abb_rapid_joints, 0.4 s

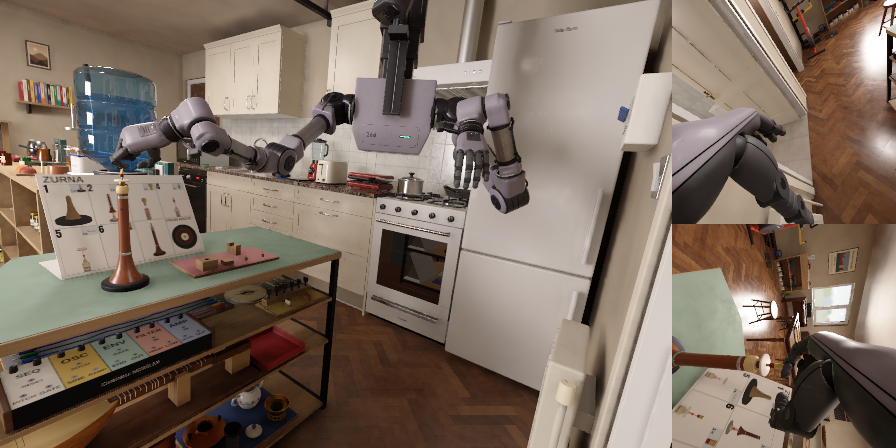R joints 46 19 56 -37 -73 4, 617 -604 310, -30 -66 -69, 88 -46 6, 10, tips 16 28 108, 22 62 107, 5 43 74, -11 40 66, -27 38 60. L joints 22 33 138 -144 115 -153, 405 223 341, 0 0 -100, -100 0 0, 96, tips 15 12 123, 26 -105 124, 5 -106 125, -16 -106 122, -40 -102 103. Torso joints 649. Base. Camera 1332 107 377, -96 -21 -20, -23 97 8
T_ROB_R: MoveAbsJ [46.0,19.0,56.4,-36.9,-72.5,3.9], vmax, fine, tool0;
T_ROB_R: g_MoveTo 9.7;
T_ROB_R: Set_thumb [15.7,28.0,108.1];
T_ROB_R: Set_index [22.3,62.2,107.5];
T_ROB_R: Set_middle [5.0,43.1,74.3];
T_ROB_R: Set_ring [-11.3,39.9,66.0];
T_ROB_R: Set_little [-27.0,37.5,59.6];
T_ROB_L: MoveAbsJ [21.6,33.0,138.4,-144.3,115.1,-153.1], vmax, fine, tool0;
T_ROB_L: g_MoveTo 96.0;
T_ROB_L: Set_thumb [15.0,12.0,123.1];
T_ROB_L: Set_index [25.9,-105.4,124.4];
T_ROB_L: Set_middle [5.0,-106.2,125.3];
T_ROB_L: Set_ring [-16.1,-106.3,121.7];
T_ROB_L: Set_little [-39.7,-102.0,103.2];
Set_torso [649.3];
Set_base [0.0,0.0,0.0];

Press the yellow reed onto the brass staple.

T_ROB_R: MoveAbsJ [46.0,19.0,55.9,-36.6,-73.0,3.3], vmax, fine, tool0;
T_ROB_R: g_MoveTo 12.0;
T_ROB_R: Set_thumb [15.8,28.0,108.1];
T_ROB_R: Set_index [23.3,67.1,111.5];
T_ROB_R: Set_middle [5.0,43.1,73.6];
T_ROB_R: Set_ring [-11.3,39.9,66.1];
T_ROB_R: Set_little [-27.0,37.5,59.7];
T_ROB_L: MoveAbsJ [21.7,33.4,138.5,-143.9,115.1,-152.9], vmax, fine, tool0;
Set_torso [648.5];
Set_base [0.1,0.1,0.0];
